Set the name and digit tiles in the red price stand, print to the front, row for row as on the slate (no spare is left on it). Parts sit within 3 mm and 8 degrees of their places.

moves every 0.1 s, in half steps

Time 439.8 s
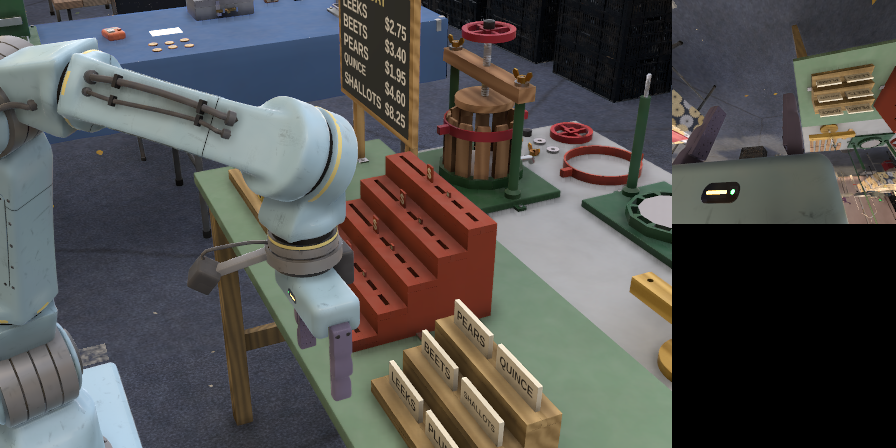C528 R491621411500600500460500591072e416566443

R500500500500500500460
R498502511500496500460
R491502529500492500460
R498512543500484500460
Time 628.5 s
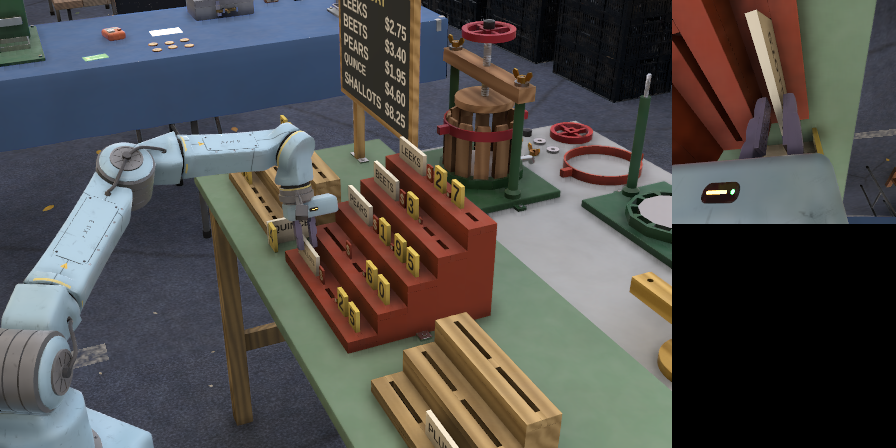C528 R477710609509596475407499462016e403653581

hold
hold
hold
hold
hold
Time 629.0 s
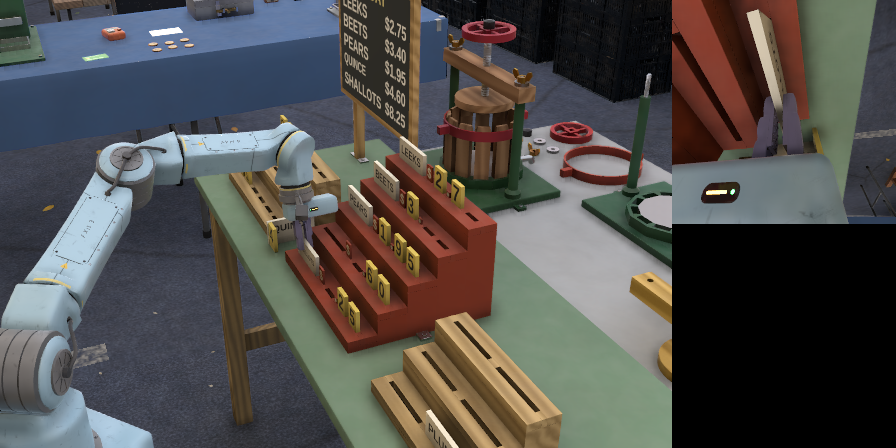C528 R477710609509596475407499462006e403653581

R500482500
R500460500
R496442499500496500500
R491434499500488500500
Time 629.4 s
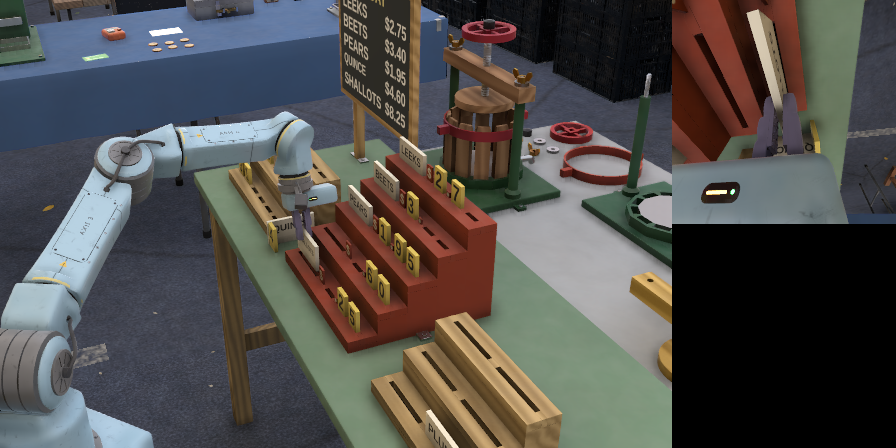C528 R477704609510596475407499462006e403649580

R484430501500476500500
R479434501500468500500
R480444503498464501500
R483452506499464503500
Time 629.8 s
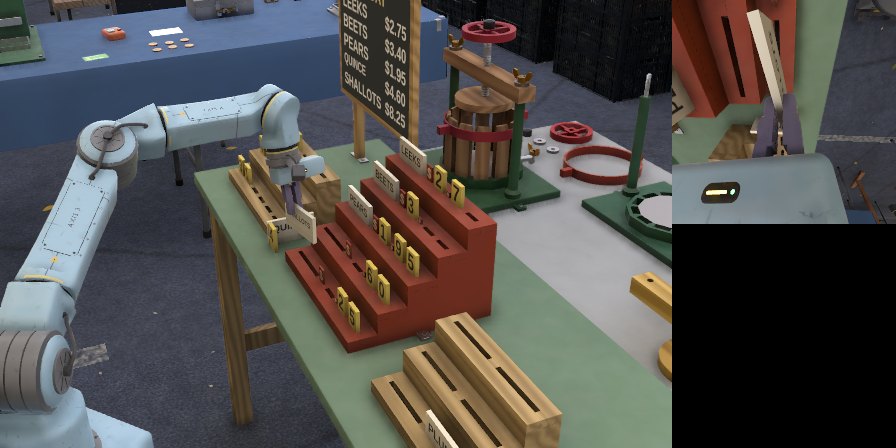C528 R473688610515596478419499442006e397640577

R488462508500464500500
R491468510502462499500
R494476513500462500500
R499482515500464500500
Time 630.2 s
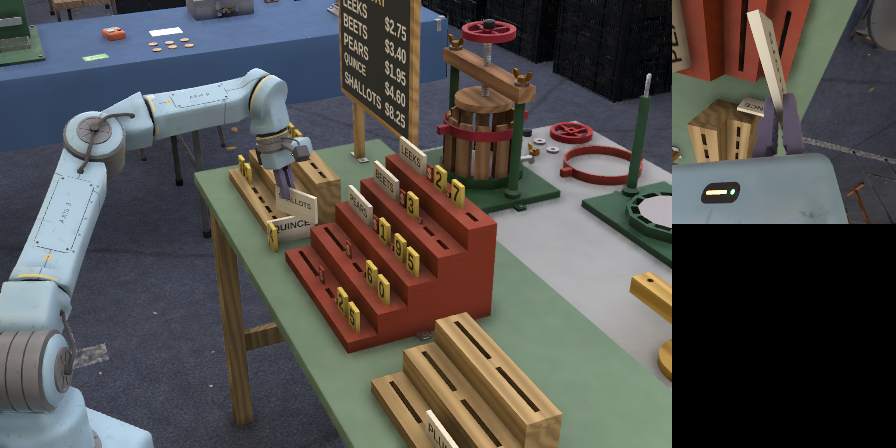C528 R471681612520597483438499421006e393636575

R500490517500464500500
R500494519500464500500
R502498518500464500500e497504503
R502502518501462502500
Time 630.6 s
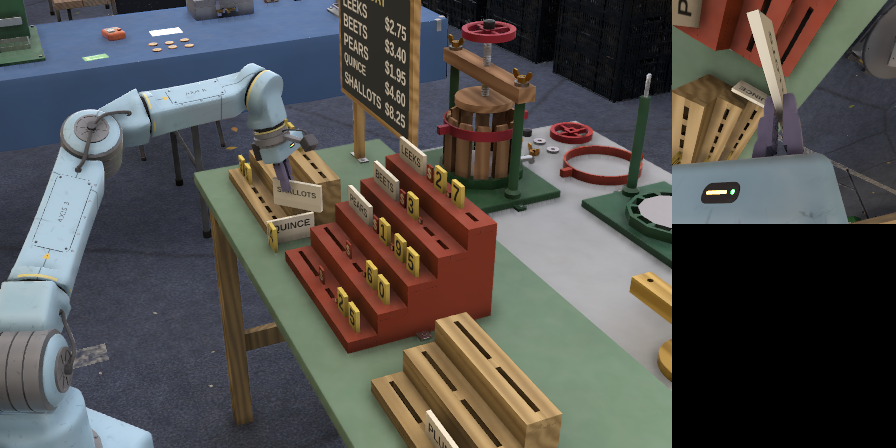C528 R471679616523597489462499407006e392635575

R502508518500462500500
R502512518502464499500
R500518519500464500500
R500522517500464500500
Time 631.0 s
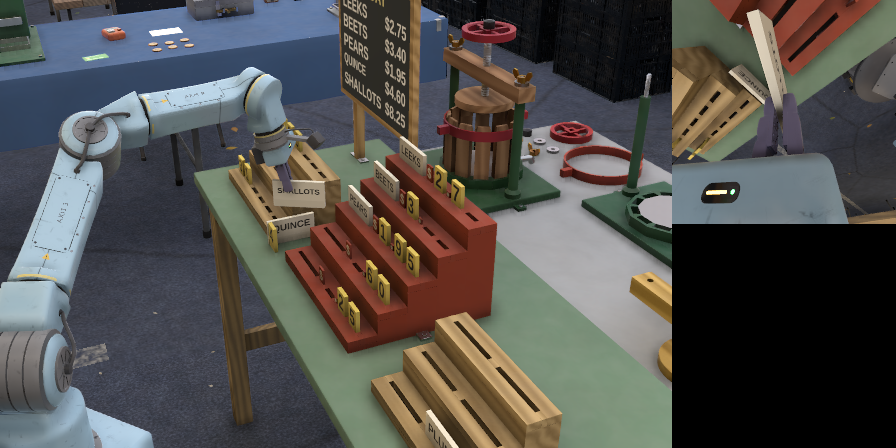C528 R471682620525597496490499401006e392636576

R500528517500464500500
R497536516500462500500
R497548516500462500500
R494556515500464500500
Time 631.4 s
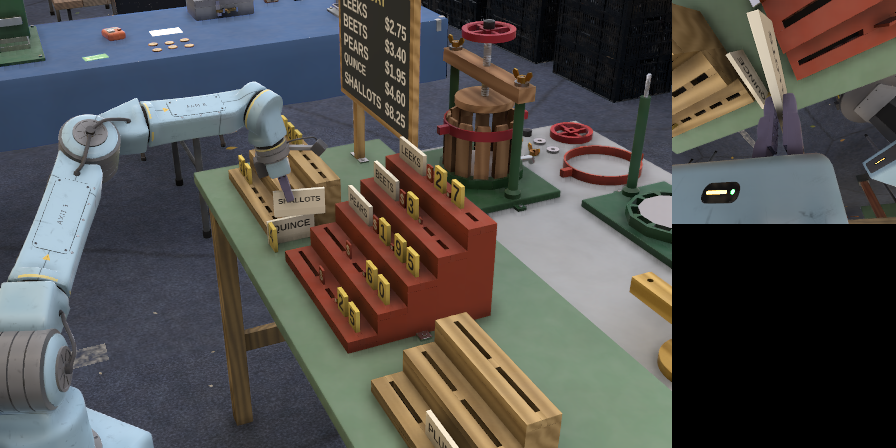C528 R471690624525597503518499402006e390639577

R496566512500468500500
R497574510500474500500
R498568507500484500500
R499556503
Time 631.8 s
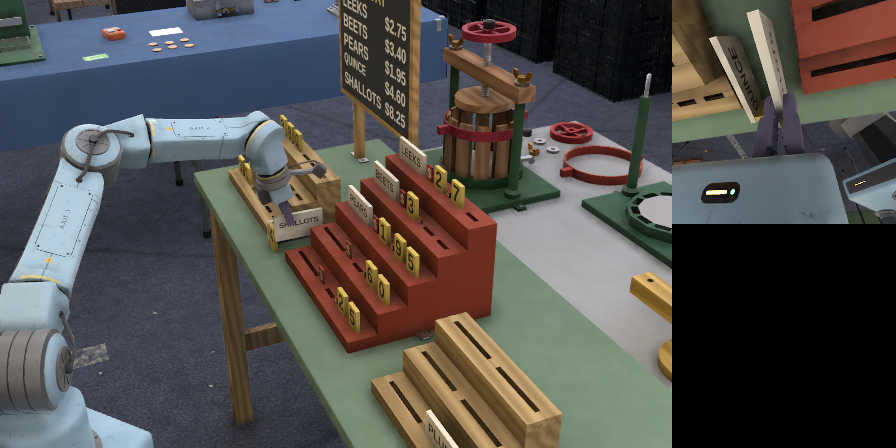C528 R470703626523597508536499407006e389644580

R498534501502498499500
R500520500
R500508500
hold
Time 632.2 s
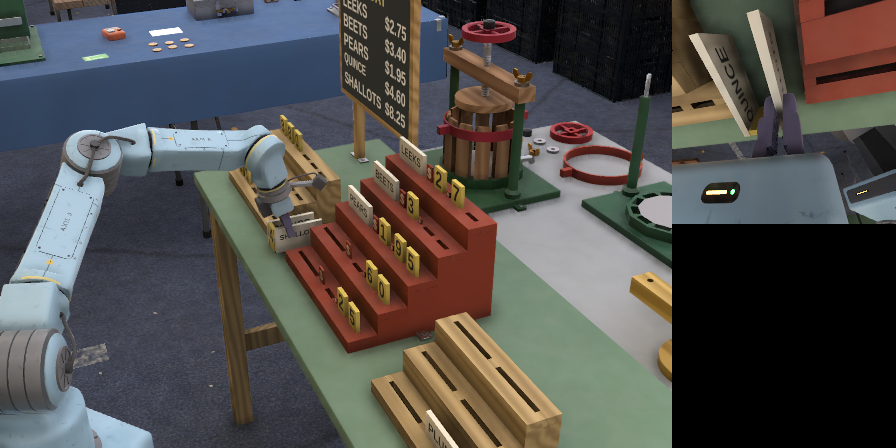C528 R470710626524597509537499407006e389647581

hold
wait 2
R498500501
R497502503
R498504505
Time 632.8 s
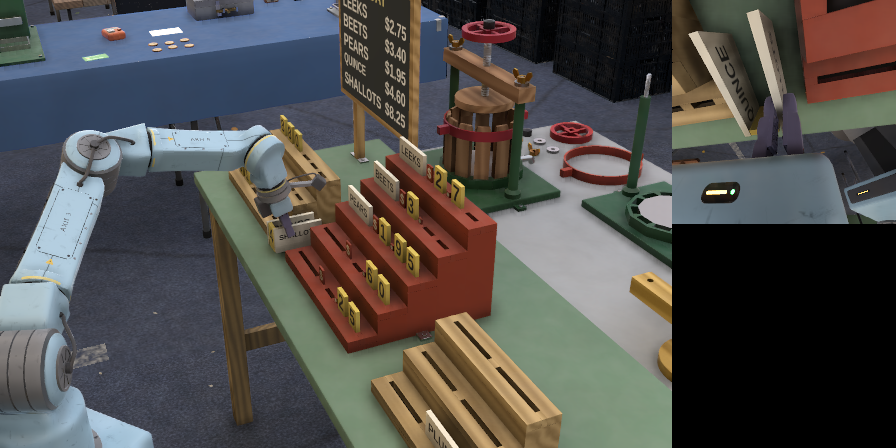C528 R470711626524597509537499407006e388647581

R498504505
R498504505
R499506503
hold
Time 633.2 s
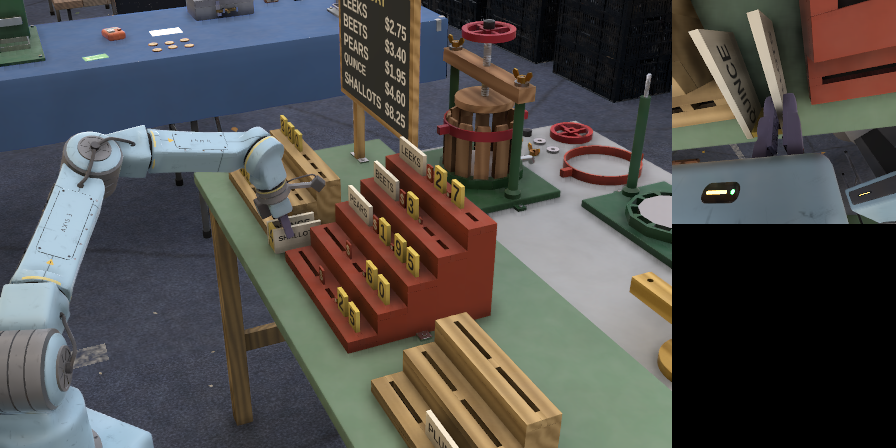C528 R469712627524597509537499407006e388648581

R500502500
hold
hold
R500500500500500500510
hold
